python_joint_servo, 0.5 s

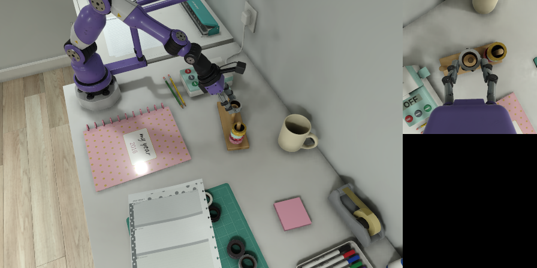R joints -48 31 92 -8 25 171, 295 374 105, 27 48 -84, 88 -47 2, 44. Camera 815 63 768, -55 22 -81, 38 93 0
arm.servo_j([-0.836, 0.541, 1.598, -0.132, 0.429, 2.979])
arm.gripper.move(0.044)

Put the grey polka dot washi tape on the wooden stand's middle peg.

arm.servo_j([-0.811, 0.612, 1.778, -0.166, 0.060, 2.961])
arm.gripper.move(0.042)
